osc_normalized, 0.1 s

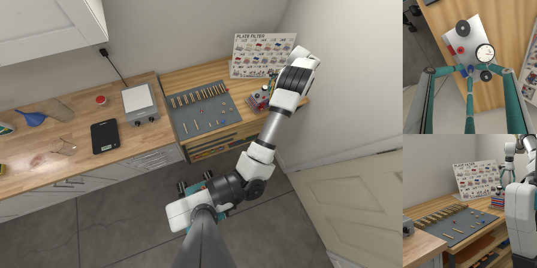R 479 -699 125, 0 0 -100, 63 -77 0, 33, tips 0 -23 200, 20 11 200, -20 12 200. Base. Camera 67 -31 979, 34 -13 -93, -36 -93 0

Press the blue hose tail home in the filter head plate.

[0.000, 0.000, 0.000, 0.000, 0.000, 0.000, 0.62, 0.000, 0.000, 0.000, 0.000, 0.000, 0.000, 0.000, 0.000, 0.000, 0.000, 0.000, 0.000]
